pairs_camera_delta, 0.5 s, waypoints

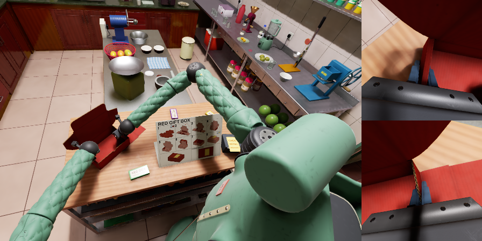R -422 88 1167, -55 26 79, 58 -56 59, 3. L -547 221 1025, -46 36 81, 60 -55 58, 14. Base. Camera 1006, 13 -65 -75

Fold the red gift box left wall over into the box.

R: position x=-2 y=-6 z=+3 rotation rx=+0.8 ry=-0.2 rz=+0.9 grip=+3 | L: position x=-6 y=+12 z=+13 rotation rx=+2.8 ry=-2.2 rz=+2.7 grip=-1 | base forward=+0 left=+0 turn_left=+0.0
